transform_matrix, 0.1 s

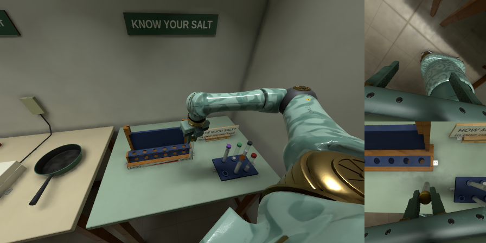R 414 -332 1016, 18 -5 -98, -24 -97 1, 22. L 278 239 761, 0 0 -100, 0 -100 0, 110. Base. Head -38 37. Camera 125 -53 1419, 63 -49 -60, -61 -79 0
right matrix: 0.952 -0.245 0.185 0.414 -0.239 -0.970 -0.052 -0.332 0.192 0.005 -0.981 1.016; gripper: 0.022
left matrix: 1.000 0.000 0.000 0.278 0.000 -1.000 0.001 0.239 0.000 -0.001 -1.000 0.761; gripper: 0.110
base: 0.000 0.000 0.000
head: -0.656 0.643

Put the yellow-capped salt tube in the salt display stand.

right matrix: 0.951 -0.243 0.190 0.455 -0.238 -0.970 -0.049 -0.301 0.196 0.001 -0.981 1.022; gripper: 0.018
left matrix: 1.000 0.000 0.000 0.278 0.000 -1.000 0.000 0.239 0.000 0.000 -1.000 0.761
head: -0.655 0.644
